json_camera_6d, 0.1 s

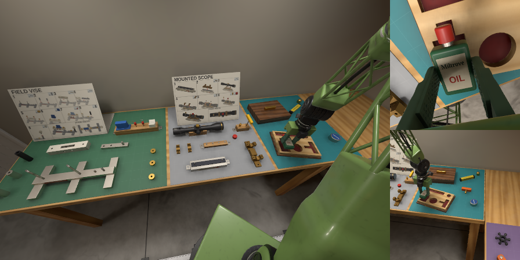R 505 67 756, 0 65 76, 100 7 -6, 45. Base. Camera 680, 0 -65 -76
{"arm": {"position": [0.505, 0.067, 0.756], "rotation": [0.088, -0.756, 0.648, 0.996, 0.067, -0.057], "gripper": 0.045}, "base": [0.000, 0.000, 0.000]}

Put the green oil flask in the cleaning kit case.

{"arm": {"position": [0.503, 0.073, 0.763], "rotation": [0.088, -0.757, 0.648, 0.996, 0.070, -0.053], "gripper": 0.034}, "base": [0.000, 0.000, 0.000]}
